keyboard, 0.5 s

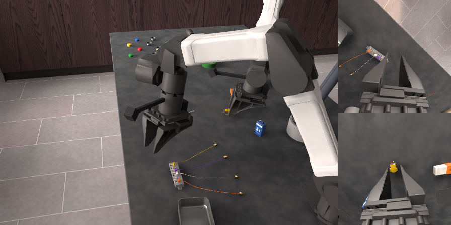R 211 584 862, -15 99 -2, 12 4 99, 30. L -41 515 598, -13 98 -17, -65 5 76, 34. Camera 599, 1 57 82, 100 -1 0

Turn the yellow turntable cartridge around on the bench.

R> a23 r48 w3 k2 e20 l1
